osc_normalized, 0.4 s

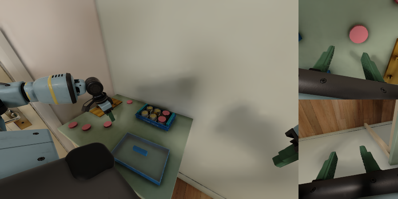R 496 -128 542, 14 4 -99, -24 97 0, 50. L 365 529 402, 16 -2 -99, 12 99 0, 59. Base. Head 41 32. Camera 181 59 801, 64 56 -53, 66 -75 0

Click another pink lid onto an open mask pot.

[0.000, 0.000, 0.000, 0.000, 0.000, 0.000, 0.10, -0.083, 0.092, -0.175, 0.010, 0.012, 0.074, -0.08, 0.000, 0.000, 0.000, 0.000, 0.000]
